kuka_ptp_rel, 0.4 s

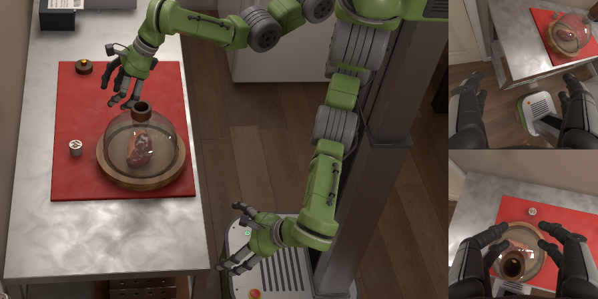R joints -26 0 60 59 31 -110 133, 602 32 239, 46 14 -88, 29 -96 0, 49, tips 18 -32 147, 18 33 147, -18 34 146, -18 -34 147. L joints 72 -36 85 50 100 -145 76, 324 427 169, 52 -44 -73, -30 -90 33, 126, tips 18 74 147, 18 -74 147, -18 -74 147, -18 74 147. Torso joints 798. Base. Camera 545 1321 1414, -13 -68 -72, -99 8 10

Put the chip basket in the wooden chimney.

R: PTP_REL {A1 4.45, A2 19.41, A3 -16.10, A4 -15.49, A5 -4.30, A6 15.79, A7 -11.78}
R: GRIP(47.5)
R: SET_thumb({thumb_x 0.0, thumb_y -3.9, thumb_z 0.8})
R: SET_index({index_x 0.0, index_y 4.0, index_z 1.0})
R: SET_middle({middle_x 0.0, middle_y 3.4, middle_z 1.0})
R: SET_ring({ring_x 0.0, ring_y -3.4, ring_z 1.0})
L: PTP_REL {A1 0.12, A2 -0.15, A3 0.12, A4 0.02, A5 0.12, A6 -0.13, A7 0.00}
